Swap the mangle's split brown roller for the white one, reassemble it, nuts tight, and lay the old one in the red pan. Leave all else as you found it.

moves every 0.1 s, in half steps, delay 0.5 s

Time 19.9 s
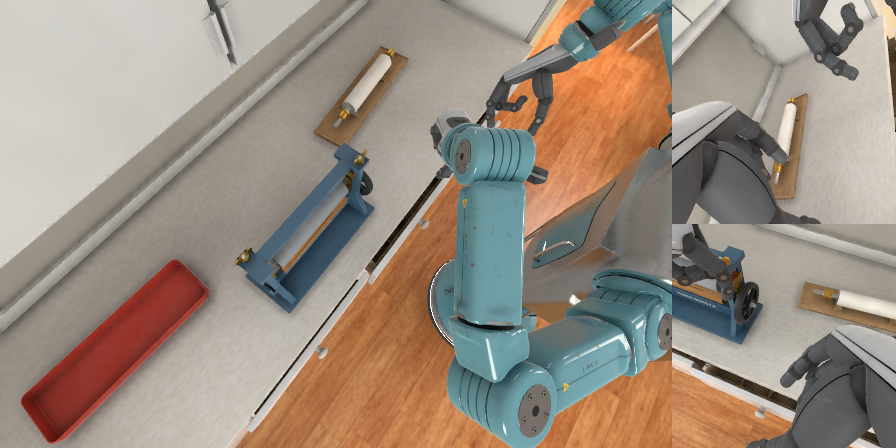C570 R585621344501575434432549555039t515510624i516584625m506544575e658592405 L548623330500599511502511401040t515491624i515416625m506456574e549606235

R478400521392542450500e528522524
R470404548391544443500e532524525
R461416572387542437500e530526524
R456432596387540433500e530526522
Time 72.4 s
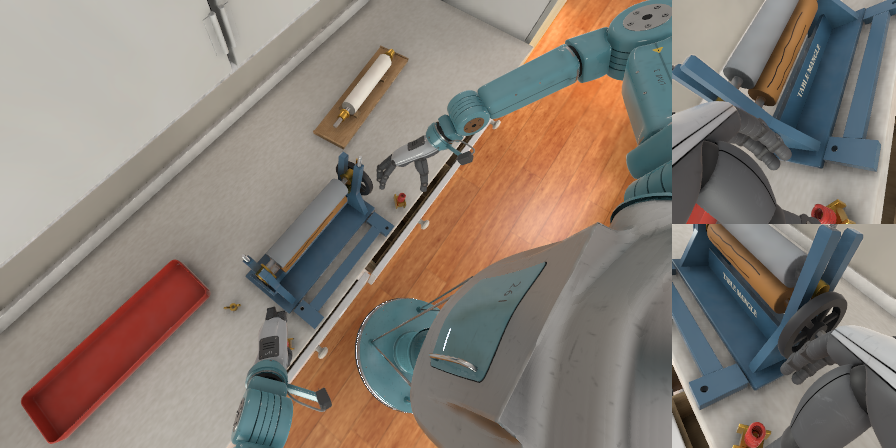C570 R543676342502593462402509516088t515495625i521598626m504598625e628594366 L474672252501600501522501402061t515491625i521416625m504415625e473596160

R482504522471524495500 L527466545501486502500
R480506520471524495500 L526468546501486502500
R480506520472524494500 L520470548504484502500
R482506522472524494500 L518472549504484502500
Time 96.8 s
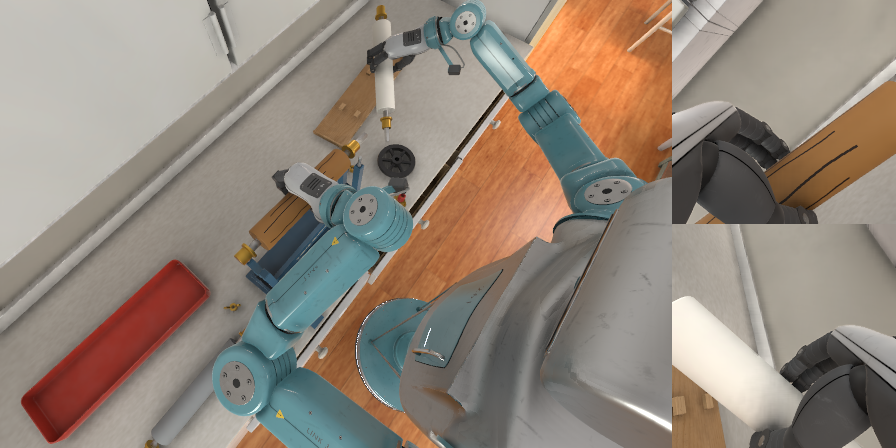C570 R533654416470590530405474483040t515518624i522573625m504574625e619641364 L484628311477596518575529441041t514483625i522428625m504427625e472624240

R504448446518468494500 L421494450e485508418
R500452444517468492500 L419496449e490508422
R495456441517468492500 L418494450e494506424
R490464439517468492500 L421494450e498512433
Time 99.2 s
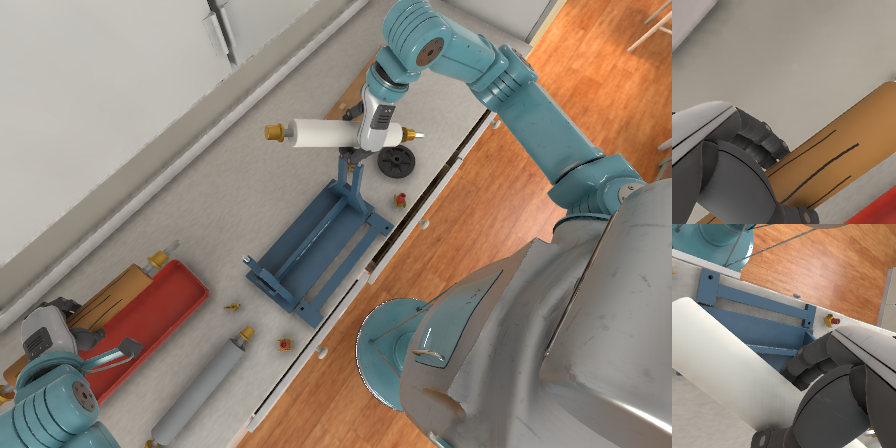C570 R505625340452576544504553415040t514519624i522574625m505575625e579613365 L392642257478596519573529438041t515483625i522428625m504427625e463623178

R461498434521470488500e444454437 L467574477501500502500
R464502437521472488500e452448436 L472572481
R473514452520472490500t504532490e469460451 L479566483
R486534475517474489500e478486469 L489556493500502500500
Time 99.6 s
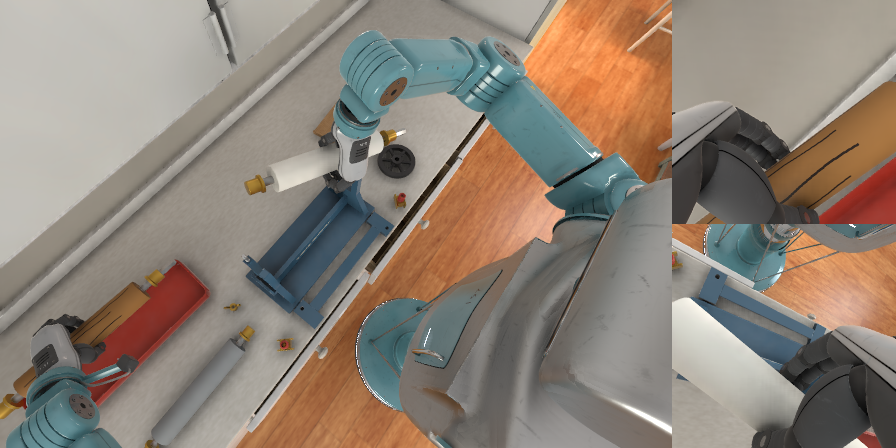C570 R496625327450574545527562426040t514519624i522574625m505575625e566603357 L383658252478596519573529437041t516483625i522428625m504427625e464627179

R497536492514480492500 L499540498
R503522498 L501518502
hold
R504496499
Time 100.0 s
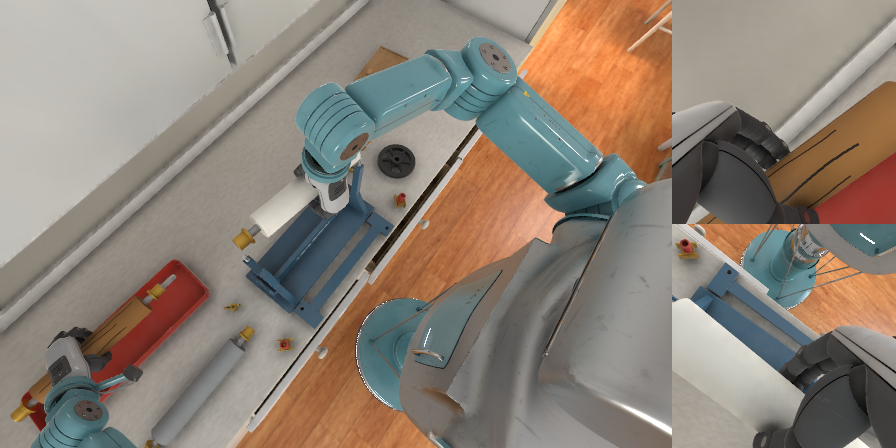C570 R487626313446572545546569445040t513519624i522574625m505575625e554594344 L376675247478596519572529437041t516483625i522428625m504428625e464633183

hold
hold
Rt505531490i498478494m500487496
hold
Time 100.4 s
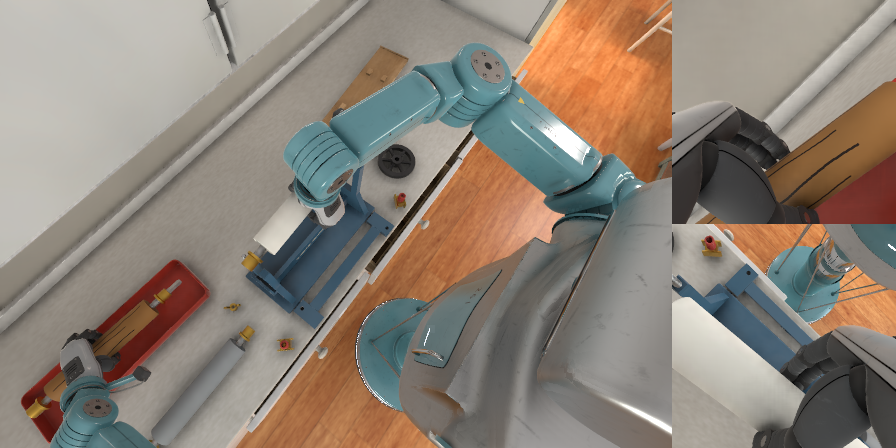C570 R486632312445571544555571456040t514520624i522574625m505576625e551593340 L375683247478596519572529437041t516483625i522428625m504428625e465637187

hold
R506496498 L503492498
L504492499
hold
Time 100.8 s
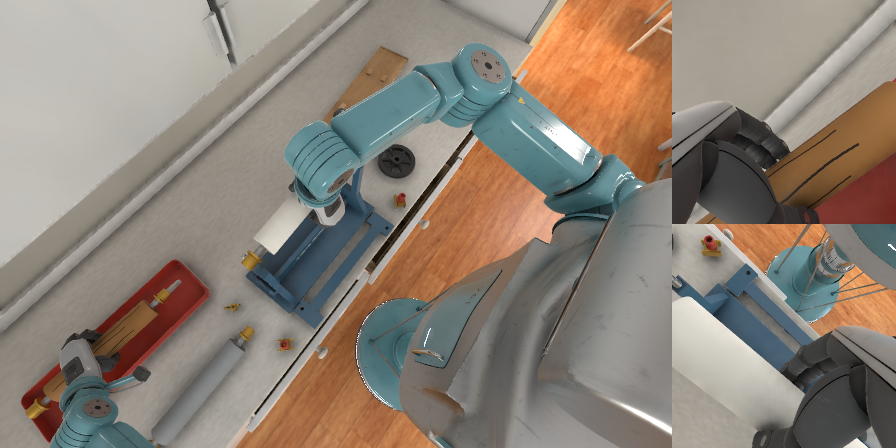C570 R486632312445571544555571456040t514520624i522574625m505576625e551593340 L375683247478596519572529437041t516483625i522428625m504428625e465637187

R503494498
L502494499
hold
hold
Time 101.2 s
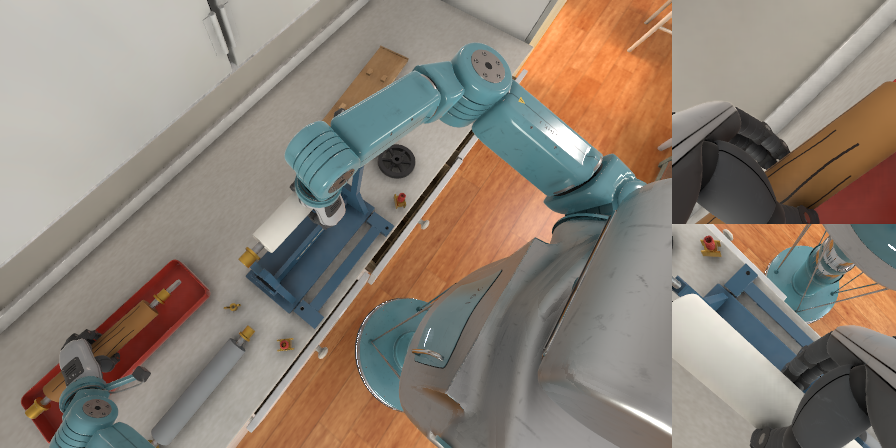C570 R486632312445571544555571456040t516520624i521575625m505575625e551593340 L375683247478596519572529437041t516483625i522428625m504428625e465637187

R501498502502498499500 L502496499
R501504502502496499500 L503502498500498500500
R501522502502496499500t501531491i499477494 L503504498502498499500
R503542500 L502504496502498499500
R503554500 L503502498
R503560498 L503504498502498499500
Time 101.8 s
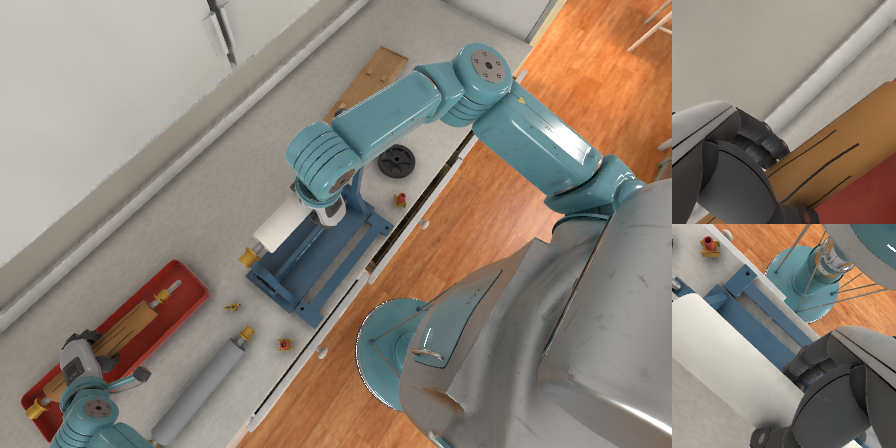C570 R486632311445571544555571456040t516520624i521575625m505575625e551593340 L375683247478596519572529437041t516483625i522428625m504428625e465637186

R502560499 L502504496
R503560498 L502504496502498499500
R504560499 L503504498
R504560499 L503502498502498499500
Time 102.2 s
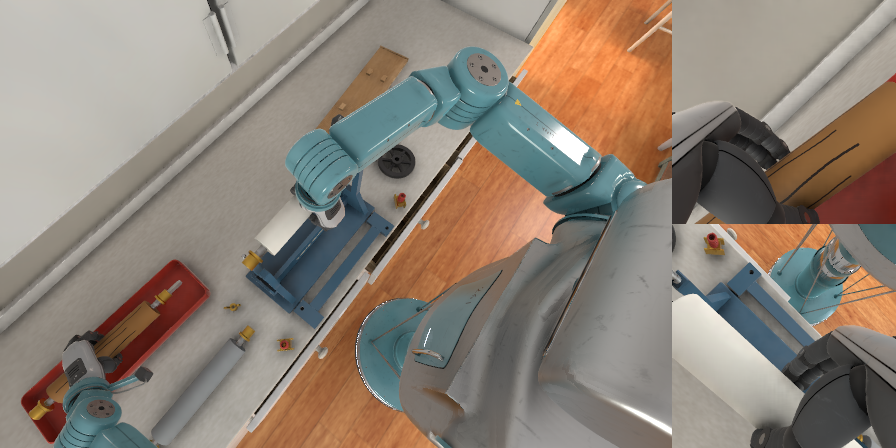C570 R486637312444571544557571458040t516520624i520575625m505575625e551596341 L376684246479596520573529438041t516483625i522428625m504428625e465638186

R504560499e498528501 L503502498
R503560498e496526498 L502502496502498499500
R502556499e500526500 L502504496
R502552499e499528498 L503504498502500499500
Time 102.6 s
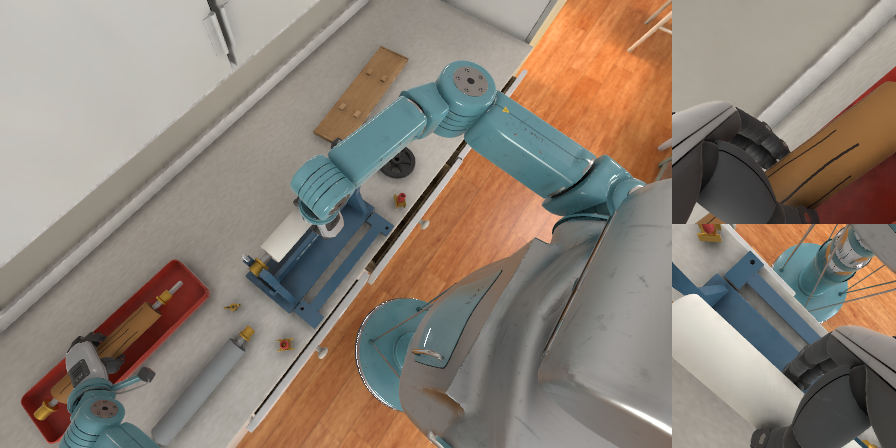C570 R486651312444571544557571458040t515520624i520575625m505575625e550603342 L376686246479596520574529439041t516483625i522428625m504428625e465639186

R504538499e499522498 L503502498502500499500
R503530498t500523494i500482496m500490497e499516498 L503508498502498499500t503473493i498515496m501509497
R502514499t500508499i500494499m500496499 Lt501491499i499505499m500503499
R502504499t500499500i500501500m500501500 L503500500t500501500i501500500m500499500
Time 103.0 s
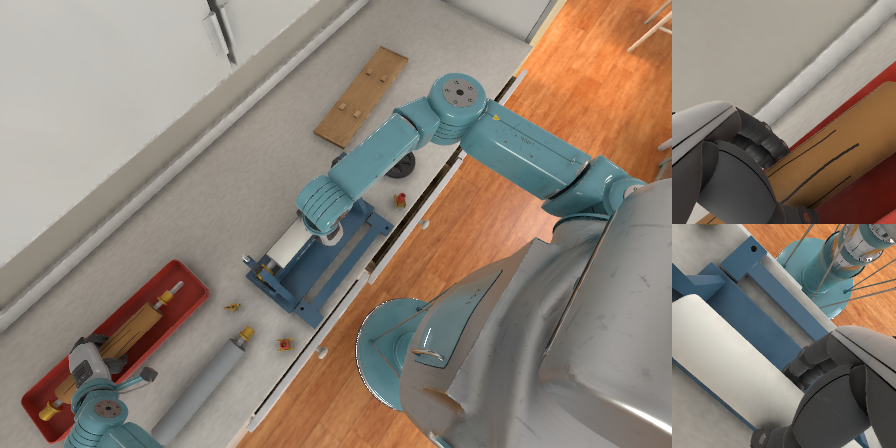C570 R486664312444571544557571458040t516520624i520575625m505575625e550610343 L376688245479596521575529440041t516483625i522428625m504428625e466639186

R503500500i500501500m500501500 Lt500501500i501499500
Rt500499500i500502500m500501500 L502496499t500501500i501498500m500498500
Rt500498500i500502500m500502500 Li500498500m500497500
Rt500494500i500505500m500505500 Lt500503499i500494500m500494500
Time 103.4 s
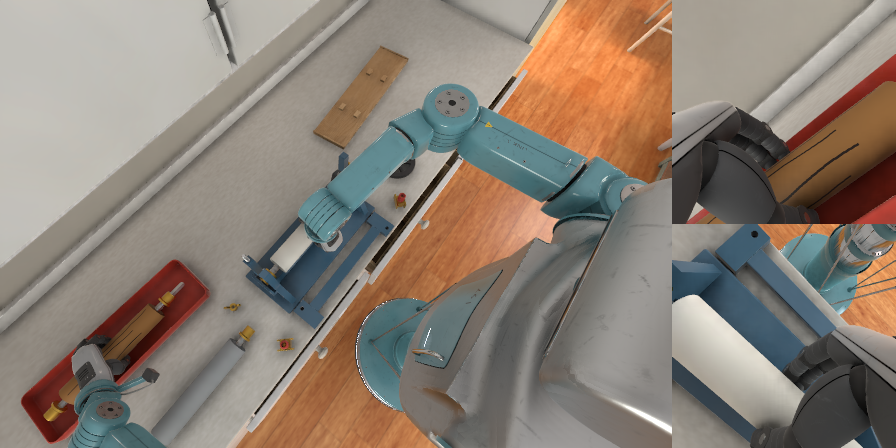C570 R486674312444571544557571458040t516520624i520575625m504575625e550615343 L376691245480596522575529441041t516483625i521428625m504427625e466640187

Rt500489500i500509500m500509500 Lt499507499i499489500m500490500
Rt500492500i500506500m500506500 Li499492500
Rt500496500i501502500 Lt500503500
R497500500 L502504499t500502500i500499500
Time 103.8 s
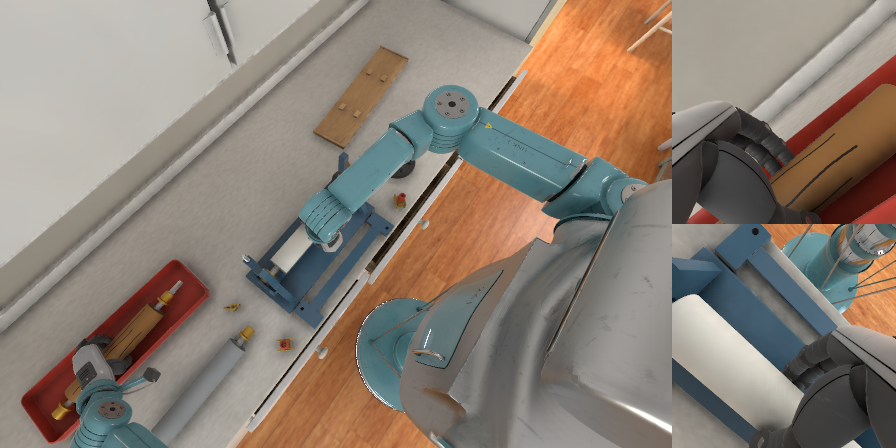C570 R486675312444571544557571458045t516517624i520578625m504577625e550615343 L376690245480595522575529441046t516487625i522426625m504426626e466640187

Rt500501500
hold
hold
R511486491 L502498499
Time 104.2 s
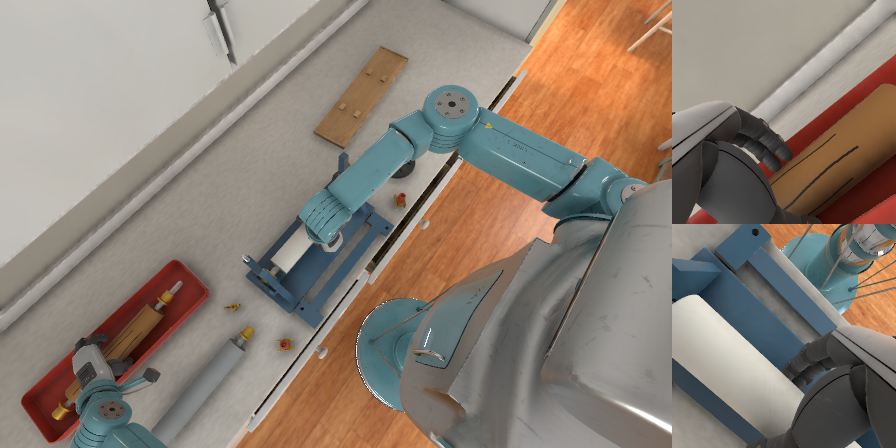C570 R486675312444571544557571458062t515509625i520585626m504585625e550615343 L376690245480595522575529441059t515491624i521416625m504417626e466640187

R522472483 L502492496
R528462478498502501500 L504486495t500503500
R530460477495508504500t500497500i500503500m500503500 L505484496
R530456479489516506500t500491500i500509500m500508500 L503486498t500499500
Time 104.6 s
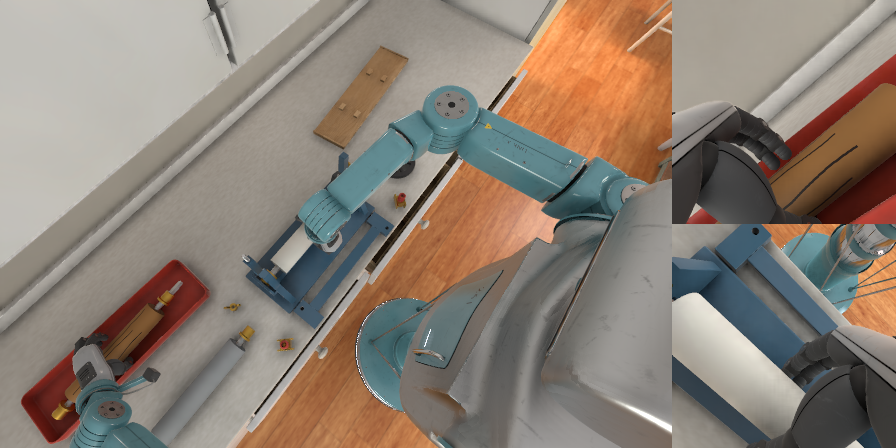C570 R486675312444571544557571458061t515509624i521585626m504585625e550615342 L376690245480596522576529441060t515490624i521416625m504415625e466640187

R529450485482524509500t500487500i500513500m500512500 L503486498
R526444498479528512500m500510500 L502484496
R519438511479528512500 L502484496
R515436519479528512500 L503484498
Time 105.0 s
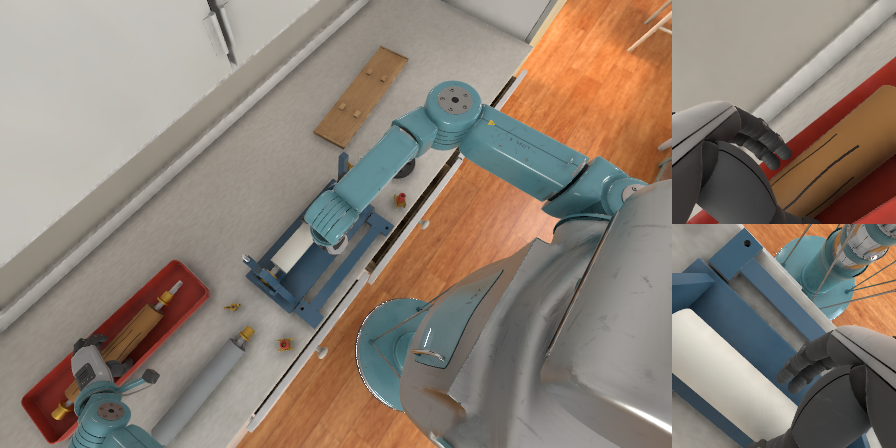C570 R489670309444571543556571457061t515509624i521585626m504585625e551613344 L377689244480596522576529441062t515492624i521416625m504415625e466640185

R513436520479530512500 L503484498
R513436520480530513500e537476527 L505482496
R513436523480530513500e539476528 L504478495t500501500i500499500m500499500e499484486
R516440523479530512500 L505474494499500498500
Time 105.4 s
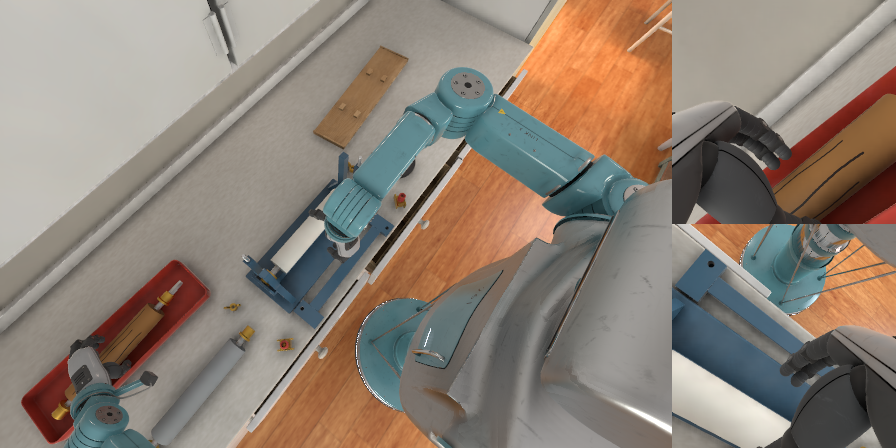C570 R495660306446572544544568442085t515497625i521597626m504597626e555610348 L378686244480596522576529441061t515492624i521416625m504415625e466639183

R517444525479530512500 L508472494i500499500
R518450529480530510500 L511474491499500498500
R522454531480530510500 L515478491499500498500
R524460534481530512500 L521486491499500498500
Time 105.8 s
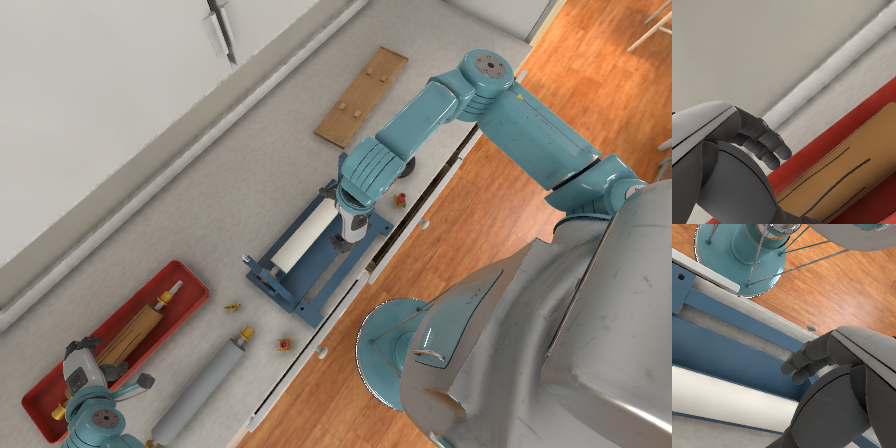C570 R499646310449574544524561424088t515495624i521598626m504598626e563606355 L378683243480596522576529441061t515492624i521416625m504415625e466637181

R527466538481530512500 L528494491499500498500
R528472542480530510500 L531498488496500498500
R530476545480530510500 L531502488
R532484548482532509500 L533502490
